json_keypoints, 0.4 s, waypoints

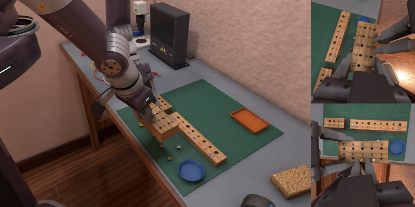R 407 229 138, 13 35 -93, 94 -35 0, 15. L 385 282 119, 50 -30 -81, -51 -86 0, 59. Camera 617 -199 549, -31 73 -61, 92 39 1
{"right": {"points": [391.4, 187.3, 249.3, 390.2, 235.2, 137.9, 423.1, 223.0, 137.9]}, "left": {"points": [325.0, 317.1, 216.5, 365.0, 247.4, 118.9, 405.3, 315.9, 118.9]}}

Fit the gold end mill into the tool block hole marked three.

{"right": {"points": [391.5, 187.2, 252.6, 390.3, 235.1, 141.1, 423.3, 223.0, 141.1]}, "left": {"points": [324.6, 317.6, 216.9, 367.6, 252.0, 119.6, 402.7, 311.8, 119.6]}}
